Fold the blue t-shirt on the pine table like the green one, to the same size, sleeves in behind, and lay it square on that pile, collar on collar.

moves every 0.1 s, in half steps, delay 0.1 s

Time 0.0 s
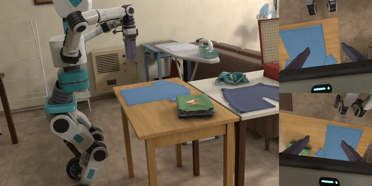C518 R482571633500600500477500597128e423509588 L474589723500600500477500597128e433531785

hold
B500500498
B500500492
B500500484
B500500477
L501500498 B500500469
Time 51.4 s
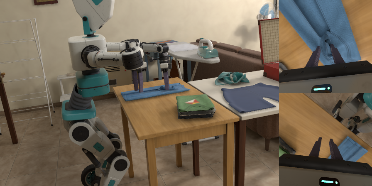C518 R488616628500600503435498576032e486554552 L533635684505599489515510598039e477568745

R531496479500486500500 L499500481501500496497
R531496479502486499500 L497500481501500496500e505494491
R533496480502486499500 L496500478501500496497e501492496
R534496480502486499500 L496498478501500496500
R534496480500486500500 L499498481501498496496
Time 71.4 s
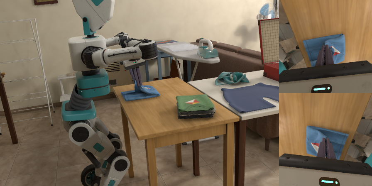C518 R487619663512599512404515477004e506551585 L479619695516599495596486523003e463558774

R476526496498500506500 L476526496499500504500
R478526496498500506500 L479526494498500506500
R481526495499500504500 L479526494500500506500
R481526495499500504500 L481526495501500504500
R479524494499500504500 L481524495499500504500
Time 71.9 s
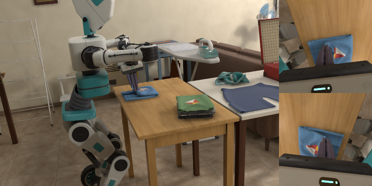C518 R481627661508599510403510477004e506556586 L473627694512599495597490523003e463563772

R480524497497500503500 L480524497499500504500
R482524497496500505500 L482524497501500504500
R485524496 L483524495501500504500
R483524495499500504500 L482524497499500504500
R485518496 L486518498499500504500
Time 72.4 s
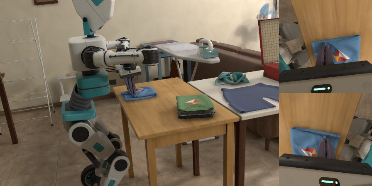C518 R477633660505600508403506477004e507559587 L469633693508600495597493523003e464566772

R492508498 L492510498
hold
hold
L499500502
hold
hold
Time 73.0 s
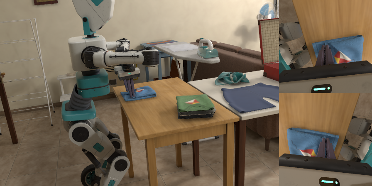C518 R475634660504600508403506477004e507561588 L467634693507600494597494523003e463568772

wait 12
R498500499499500502510 L498500499500500500511
R498498499500500500519 L498498499500500500520
R502494501 L502494501
R506490502500500500528 L504490501500500500529
R510488503 L510488501
